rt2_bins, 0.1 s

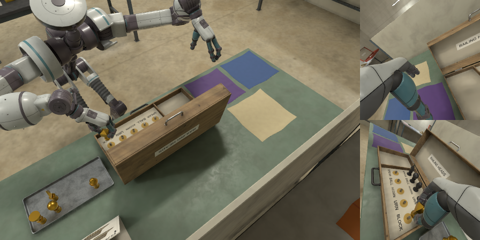R 632 -212 131, 0 -1 -100, 82 57 0, 29, tips 21 31 153, 30 80 155, 5 81 154. L 752 369 308, 0 0 -100, -100 0 0, 119, tips 22 14 152, 30 -130 154, 6 -130 154. Base. Camera 1358 -429 1056, -43 43 -79, 74 67 -4

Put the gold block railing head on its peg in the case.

0 128 128 121 128 128 128 224 128 128 128 128 128 128 128 128 128 128 128 128 128 128 128 0 128 128 128 128 128 128 128 128 128 128 128 128
